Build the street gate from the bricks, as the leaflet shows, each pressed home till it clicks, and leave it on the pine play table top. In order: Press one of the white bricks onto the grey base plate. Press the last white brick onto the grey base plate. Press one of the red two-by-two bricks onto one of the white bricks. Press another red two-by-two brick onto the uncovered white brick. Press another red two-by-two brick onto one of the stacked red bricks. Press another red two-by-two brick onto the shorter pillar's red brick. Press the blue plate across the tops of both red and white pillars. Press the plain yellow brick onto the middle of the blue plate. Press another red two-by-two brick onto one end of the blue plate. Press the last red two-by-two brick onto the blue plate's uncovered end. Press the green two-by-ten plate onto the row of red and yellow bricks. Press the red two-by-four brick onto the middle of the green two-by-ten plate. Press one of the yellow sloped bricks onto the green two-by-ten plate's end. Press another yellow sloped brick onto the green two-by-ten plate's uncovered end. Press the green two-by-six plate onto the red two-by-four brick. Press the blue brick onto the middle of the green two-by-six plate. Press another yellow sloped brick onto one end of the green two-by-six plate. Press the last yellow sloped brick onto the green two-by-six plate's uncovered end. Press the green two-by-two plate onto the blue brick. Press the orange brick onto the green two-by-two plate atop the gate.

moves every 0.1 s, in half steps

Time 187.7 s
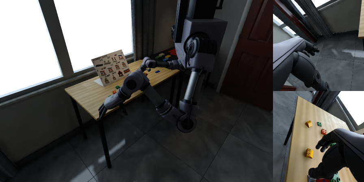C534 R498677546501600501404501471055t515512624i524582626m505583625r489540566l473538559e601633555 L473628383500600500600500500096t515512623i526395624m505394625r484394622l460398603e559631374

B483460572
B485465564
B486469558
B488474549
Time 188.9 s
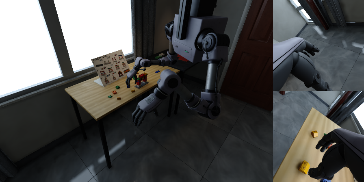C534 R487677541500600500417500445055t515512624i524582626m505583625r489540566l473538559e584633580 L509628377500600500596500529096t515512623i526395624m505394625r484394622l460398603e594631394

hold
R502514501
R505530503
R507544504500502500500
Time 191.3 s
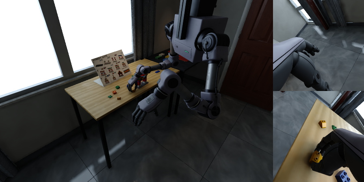C534 R489696542500600500416500445025t515527624i522568625m505567625r489540564l473538558e587635573 L509628377500600500596500529096t515512623i526395624m505394625r484394622l460398603e594631394

Rt506542479m500479490r500500497
Rt506543479i498475491m500477490r500500497l500500498
R500498500l500500498
R500486500500498500500r500500497l500500498
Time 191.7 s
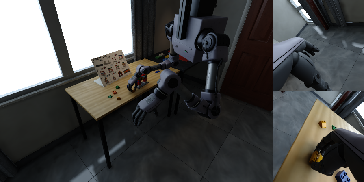C534 R489695542500600500416500445025t515527624i522567625m505567625r489540561l473538555e587635573 L509628377500600500596500529096t515512623i526395624m505394625r484394622l460398603e594631394

R499472504500492500500
R493460514500474500500t506543478i498476491r500501497l500501498
R485454522500456500500
R476452529500442500500
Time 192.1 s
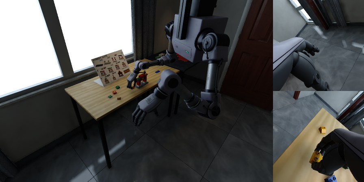C534 R487687545500600500431500427025t514528624i522568625m505568625r488541558l473538553e581630585 L509628377500600500596500529096t515512623i526395624m505394625r484394622l460398603e594631394

R471452532500434500500m500477489r500501498l500501498
R473452533500432498500
R482454533498432499500
R493458531498432499500
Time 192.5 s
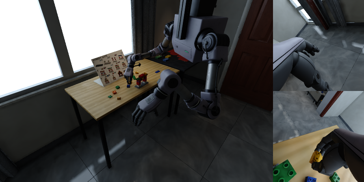C534 R483677552499600500475500403025t514528624i522568625m505568625r488542556l472539551e563617603 L509628377500600500596500529096t515512623i526395624m505394625r484394622l460398603e594631394

R505460528500432498500
R519460526500430498500
R531464525498432499500
R543466524500432500500
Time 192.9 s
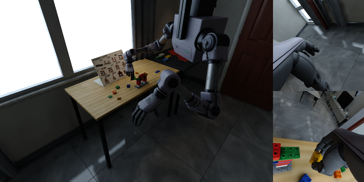C534 R488669557500600500526500403025t514528624i522568625m505568625r488542556l472539551e553609609 L509628377500600500596500529096t515512623i526395624m505394625r484394622l460398603e594631394

R551470522500432500500
R552478518500440498500
R548484517500444498500
R537492516500454498500
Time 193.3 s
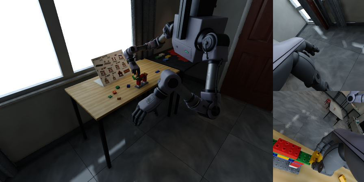C534 R498664561499600500564500423025t514528624i522568625m505568625r488542556l472539551e551604612 L509628377500600500596500529096t515512623i526395624m505394625r484394622l460398603e594631394

R528500512501464498500
R516508506501478498500
R507512502500488498500
R502510501
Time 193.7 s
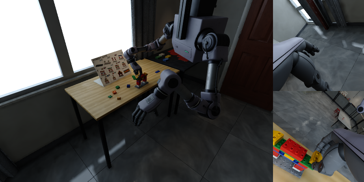C534 R501666563500600499575499434025t514528624i522568625m505568625r488542556l472539551e552607610 L509628377500600500596500529096t515512623i526395624m505394625r484394622l460398603e594631394

hold
Rt508543478r500501500l500501499
hold
hold
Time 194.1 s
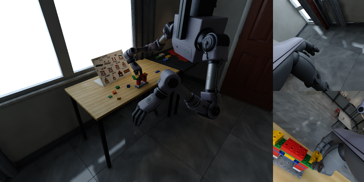C534 R501666563501600500575499434025t515528624i522568625m505567625r488543556l472540550e552608609 L509628377500600500596500529096t515512623i526395624m505394625r484394622l460398603e594631394

R498502500500498500500
R498506500
R500510500
R500512500
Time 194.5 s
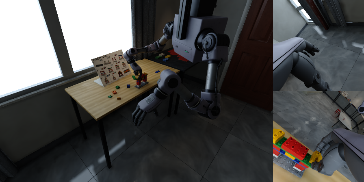C534 R501668563501600499576499434025t515528624i522568625m505567625r488543556l472540550e553610608 L509628377500600500596500529096t515512623i526395624m505394625r484394622l460398603e594631394

R500510500
R500508500
R500506500
R500506500
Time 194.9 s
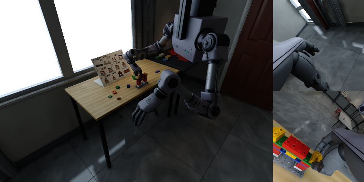C534 R501670563501600499576499434025t515528624i522568625m505567625r488543556l472540550e553612607 L509628377500600500596500529096t515512623i526395624m505394625r484394622l460398603e594631394

R500506500
R500506500
R500506500
R500506500
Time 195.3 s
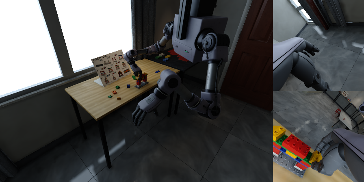C534 R501671563500600500576499434025t515528624i522568625m505567625r488543556l472540550e554613606 L509628377500600500596500529096t515512623i526395624m505394625r484394622l460398603e594631394

R500508502
R502512501
R504512501
R504512501
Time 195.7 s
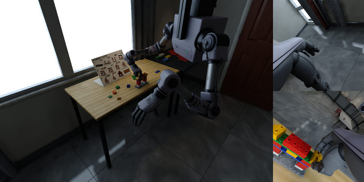C534 R501672563500600499576499435025t515528624i522568625m505567625r488543556l472540550e554614605 L509628377500600500596500529096t515512623i526395624m505394625r484394622l460398603e594631394

R504512501
R504512501
R504512501
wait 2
R502504501
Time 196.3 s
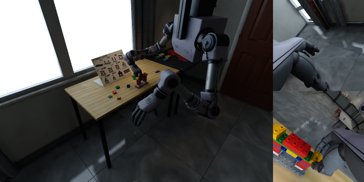C534 R501672563500600499576499435025t515528624i522568625m505567625r488543556l472540550e554614605 L509628377500600500596500529096t515512623i526395624m505394625r484394622l460398603e595631394

R500498500t505534486i499482494m500483493
R500498500t501512497i499494499m500494498
Rt500499500i500501500m500500499
Rm500501500
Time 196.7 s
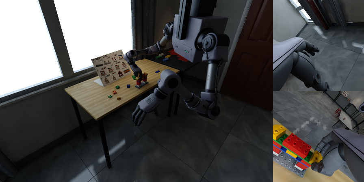C534 R501672563501600500576499434028t515525624i522569626m505568625r488543556l472540550e554614605 L509628377500600500596500529096t515512623i526395624m505394625r484394622l460398603e594632394

Ri500501500
Rt500500499m500501500
Rt500498500i500503500m500503500
Rt500493500i501507500m500507500r500499503l500499503
Rt500490500i501509500m500508500r500499505l501498505
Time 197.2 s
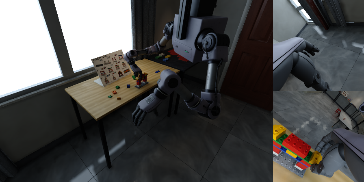C534 R501671563501600500576499434038t515521624i523574626m505574625r488542558l472540552e554614605 L509628377500600500596500529096t515512623i526395624m505394625r484394622l460398603e594631394

Rt500494500i501505500m500505500r500499505l501498506
Ri500501500m500501500r500499505l500499505
Rt500501500r500499505l500499504
R500498500r500499504
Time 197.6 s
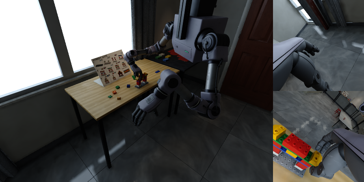C534 R501671563501600500576499434045t515517624i523577626m505576625r489541564l473538558e554614605 L509628377500600500596500529096t515512623i526395624m505394625r484394622l460398603e594631394

R500490500i500499500l500500502
R500480500r500499501
R500470500
R500464500
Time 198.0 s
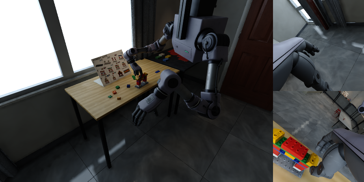C534 R501666563500600500576500435044t515517624i523576626m505576625r489540566l473538560e553610608 L509628377500600500596500529096t515512623i526395624m505394625r484394622l460398603e594631394

R500470500
R500482502500500500500
R500492500
hold
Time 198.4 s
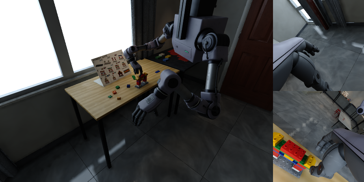C534 R501663563500600500575500434044t515517624i523576626m505576625r489540566l473538560e551605612 L509628377500600500596500529096t515512623i526395624m505394625r484394622l460398603e594631394

R500500500
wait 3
Rt500499500i500501500m500499500
Rt500493501i501508501m500490495
Rt500483501i502519501m500475479
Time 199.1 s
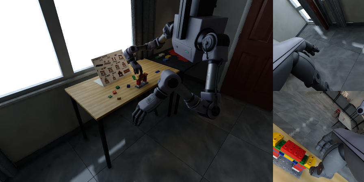C534 R501663563500600500575500434047t515514625i524581626m505570623r489540566l473538560e551605612 L509628377500600500596500529096t515512623i526395624m505394625r484394622l460398603e594631394

Rt500475499i502524499m500469459
Rt500477498i502520498m500480461
Rm500493472
hold
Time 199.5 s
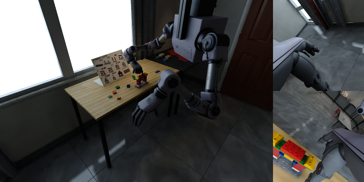C534 R501663563500600500575500434071t515488623i526605625m505544578r489540566l473538560e551605612 L509628377500600500596500529096t515512623i526395624m505394625r484394622l460398603e594631394

Rm500499494
hold
B496500500
B484500499
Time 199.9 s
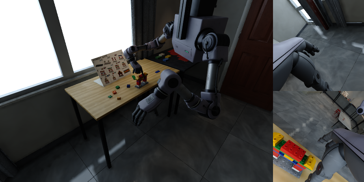C534 R502663563500600500576500434072t515488623i526605625m505543575r489540566l473538560e551605612 L510628377500600500596500529096t515512623i526395624m505394625r484394622l460398603e595631394

B469500498
B455499498
B447499497
B445499497
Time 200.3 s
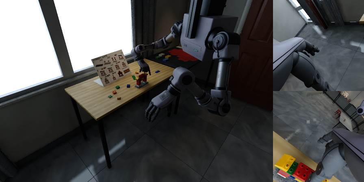C534 R522663570501600500575499434072t515488623i526605625m505543575r489540566l473538560e569605617 L528628384500600500596500528096t515512623i526395624m505394625r484394622l460398603e611631399

B452499498
B463499499
B480499499
hold
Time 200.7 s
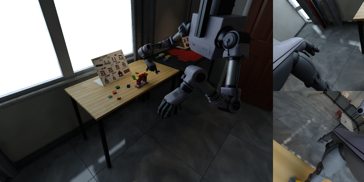C534 R536663575500600500575499433072t515488623i526605625m505543575r489540566l473538560e585605623 L542628389500600500596500528096t515512623i526395624m505394625r484394622l460398603e626631404

hold
hold
hold
hold
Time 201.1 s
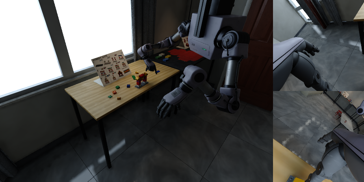C534 R534663574500600500575500434072t515488623i526605625m505543575r489540566l473538560e585605623 L540628389500600500596500528096t515512623i526395624m505394625r484394622l460398603e626631404

hold
R491502506500508500500t500506501i500499500
R479504516500518500500t500509501i499495501
R458506529500532500500t500512501i499492501
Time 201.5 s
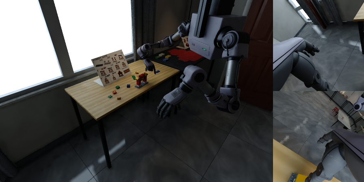C534 R531664577501600500568499427063t515495624i526601625m505543575r489540566l473538560e584603624 L540628389500600500596500528096t515512623i526395624m505394625r484394622l460398603e626631404

R438510540500544500500t500511500i499491501
R422512550500550500500t500511495i499490500
R411514557500554502500t500511490i499490496
R407516558500558502500t500511486i499489491
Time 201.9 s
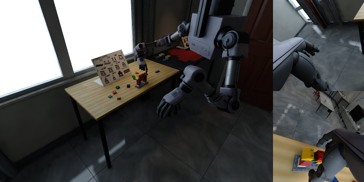C534 R514666588501600499535499406041t515510618i524587624m505543575r489540566l473538560e579601623 L540628389500600500596500528096t515512623i526395624m505394625r484394622l460398603e626631404

R409516558500558502500t500509488i499490487
R413516557502560501500t500504494i499491488
R419518555502562501500t500503497i500497493
R430520550500564502500t500499500i500498498
